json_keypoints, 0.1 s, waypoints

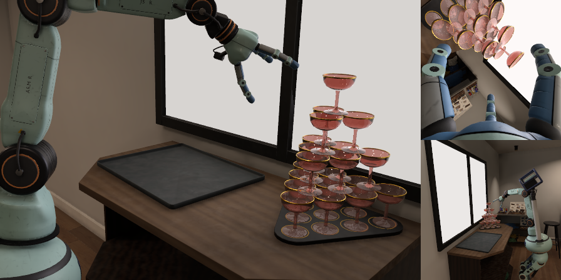R 499 -297 443, 69 -34 -64, 57 -29 77, 142, tips 0 -82 147, 71 41 146, -72 41 147. Base. Camera -387 -978 581, 67 68 -28, 72 -70 2
{"arm": {"points": [417.2, -256.3, 520.0, 452.9, -273.8, 380.8, 546.0, -320.8, 504.9], "thumb": [0.0, -82.1, 146.6], "index": [71.1, 40.9, 146.4], "middle": [-71.5, 41.2, 146.8]}, "base": [0.0, 0.0, 0.000]}

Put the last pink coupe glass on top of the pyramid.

{"done": true}
